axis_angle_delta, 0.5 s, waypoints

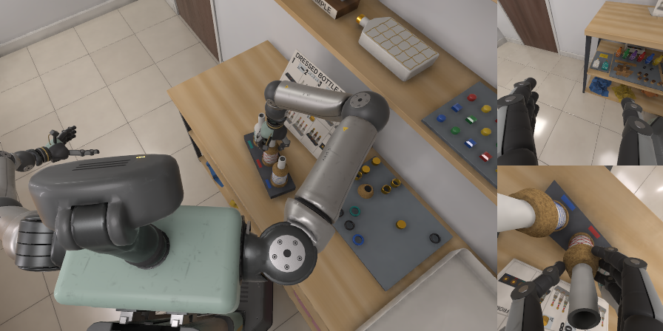R 537 -220 163, -2 2 -100, 26 97 1, 50, tips 0 -32 145, 23 26 146, 0 36 147, -23 27 146. L 565 577 92, 69 -46 -56, -58 -81 -6, 126, tips 0 76 145, 23 -74 146, 0 -73 147, -23 -74 147. Base. Camera -25 -183 1155, 43 5 -90, 5 -100 -3

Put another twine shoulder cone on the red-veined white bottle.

right position: 0.0 -0.1 -0.2; rotation: -0.58 0.78 -0.22 0.2; gripper: 6.7; thumb: 0.0 -0.9 0.0; index: 0.0 1.7 0.0; middle: 0.0 0.9 0.0; ring: 0.0 1.4 0.1
left position: 0.0 0.0 0.0; thumb: 0.0 0.0 0.0; index: 0.0 0.0 0.0; middle: 0.0 0.0 0.0; ring: 0.0 0.0 0.0
base: 0.0 0.0 0.0
